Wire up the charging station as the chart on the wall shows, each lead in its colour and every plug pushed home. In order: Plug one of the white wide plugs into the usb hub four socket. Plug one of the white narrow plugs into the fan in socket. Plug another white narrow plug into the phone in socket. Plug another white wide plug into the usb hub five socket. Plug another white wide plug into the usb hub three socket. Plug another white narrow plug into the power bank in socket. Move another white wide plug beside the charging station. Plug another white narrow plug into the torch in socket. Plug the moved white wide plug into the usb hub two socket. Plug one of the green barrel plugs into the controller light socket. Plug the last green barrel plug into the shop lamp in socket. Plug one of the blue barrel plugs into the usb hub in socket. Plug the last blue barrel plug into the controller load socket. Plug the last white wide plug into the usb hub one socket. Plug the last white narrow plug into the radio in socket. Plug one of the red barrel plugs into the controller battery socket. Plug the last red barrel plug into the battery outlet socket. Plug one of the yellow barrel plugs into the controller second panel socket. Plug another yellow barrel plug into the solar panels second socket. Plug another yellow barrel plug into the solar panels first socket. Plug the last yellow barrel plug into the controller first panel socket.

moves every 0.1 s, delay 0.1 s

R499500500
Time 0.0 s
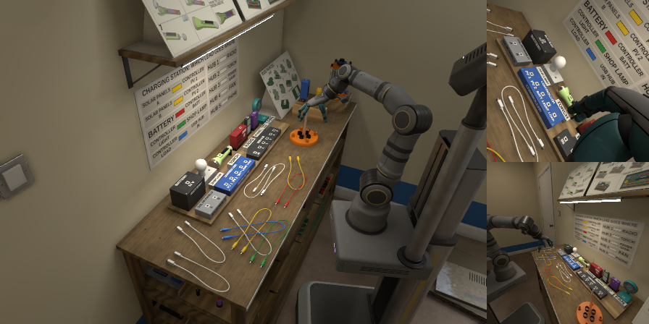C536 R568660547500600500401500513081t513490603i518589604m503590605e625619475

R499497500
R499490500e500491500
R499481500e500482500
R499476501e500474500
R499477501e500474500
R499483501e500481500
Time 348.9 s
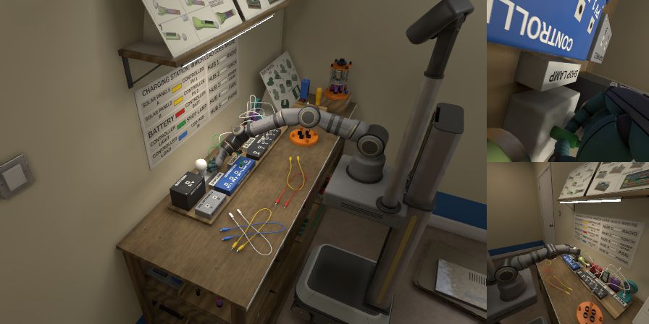C536 R458725554419557513490509401000t516530590i516547591m506538552e568663559

R501502502t500499500i499501500
R505499501t501498499i500501499
R510493499t501497500i500502500
R516481498500500499500t499492501i499508499m500499504
R519468498498500498500t499494501i499509499m500498506
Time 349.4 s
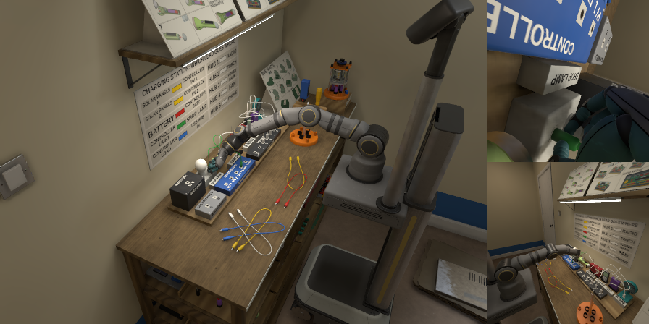C536 R459725554419557513490509401005t516527589i515551592m506538552e569662560

R516454498496500495500t498496501i499506500m500498506
R511443499494500493500i500501500m500500505
R509436498493501489500t499500500i500499500m500501504
R511436496493503487500m500501503
R518446491493507484500
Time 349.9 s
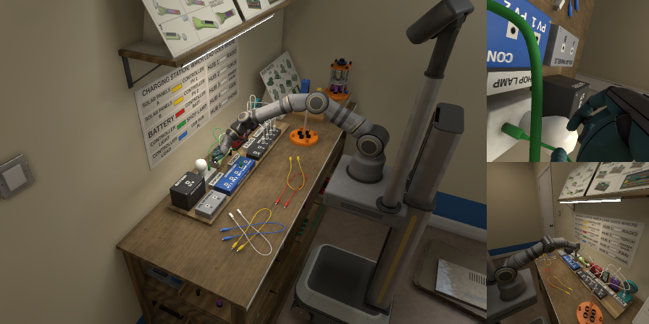C536 R465707553423563510490505401013t514521591i515558591m506536560e574646560

R525460487494510482500m500500501e514464476
R532476484495511481500
R535485482495512480500
R536490482495513480500
R536492482495513481500
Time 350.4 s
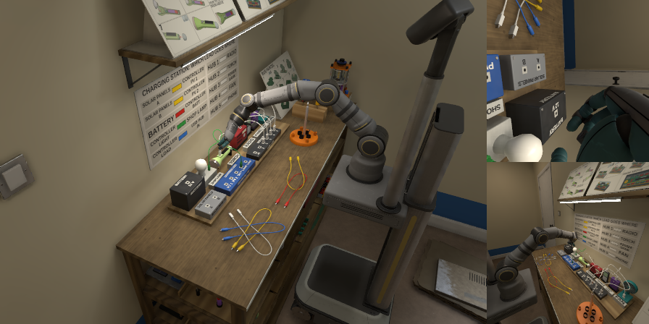C536 R476691547443581513478500402013t514522590i514557591m506537562e580631550

R537493482494513481500
R537493482493513481500
R537493482492513481500
R537493482492513482500
R537493482491513482500
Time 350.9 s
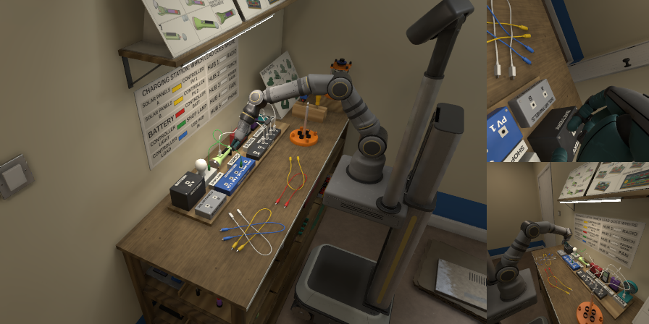C536 R492688539470594513459500409013t514522590i514557591m506537562e588622543

R537493483491513483500
R535493484491512483500
R533494484491511485500
R528495486491510487500
R522496490493508490500
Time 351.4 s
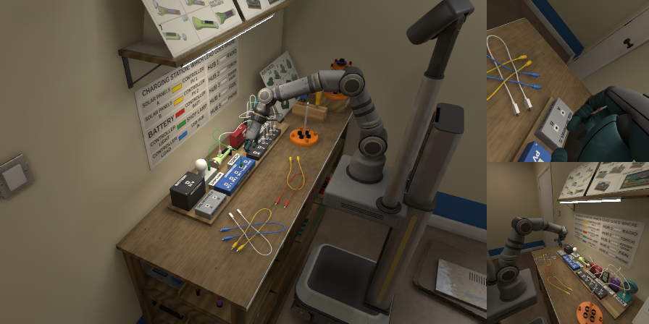C536 R508686531495600504443500418013t514522590i514557591m506537562e597616539

R514497494495505494500
hold
hold
hold
hold
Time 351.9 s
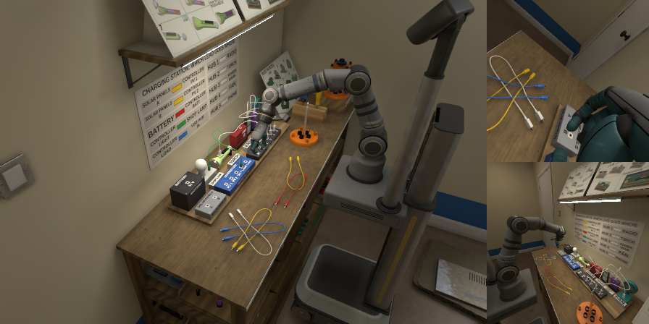C536 R515685528504600497437500422013t514522590i514557591m506537562e600614537

B500502500
B500507500
B500514500
B500522500
B500529500
B500536500
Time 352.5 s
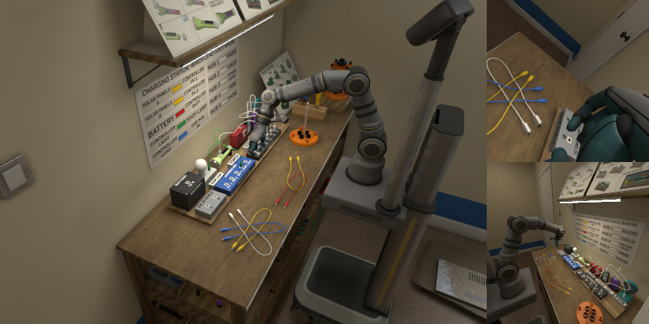C536 R512685524503600497437500422013t514522590i514557591m506537562e598614533

B500543501
B500550501
B500556500
B500561500
B500565501
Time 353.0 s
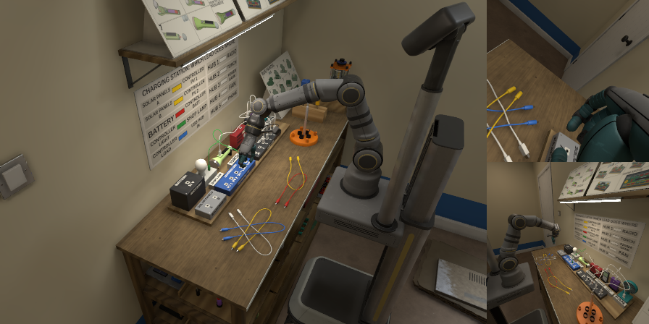C536 R502685503503600497437500422013t514522590i514557591m506537562e587614513

B500569501
B500572500
B500575500
B500576501
B500576501
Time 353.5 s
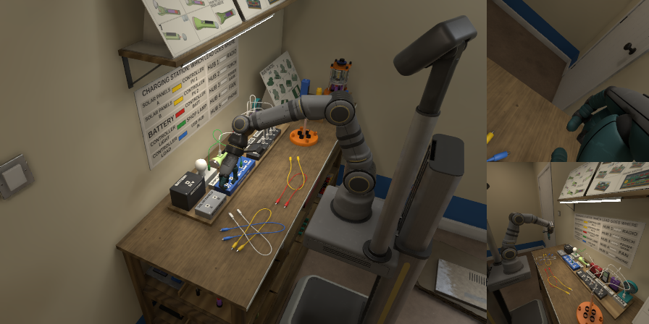C536 R485685471504600497437500422013t514522590i514557591m506537562e570614481

B500576501
B500576500
B500574500
B500571500
B500568501
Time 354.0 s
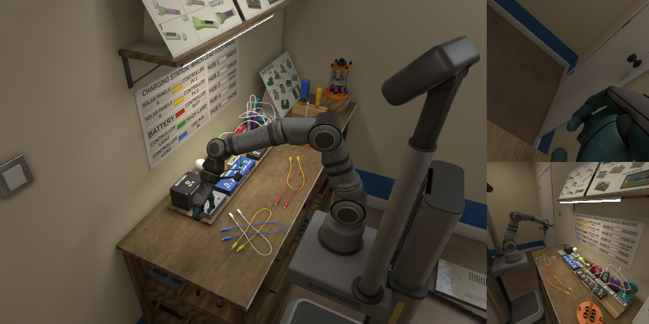C536 R467685436504600497437500422013t514522590i514557591m506537562e552614446

B500564501
B500559501
B500553500
B500547500
B500541500
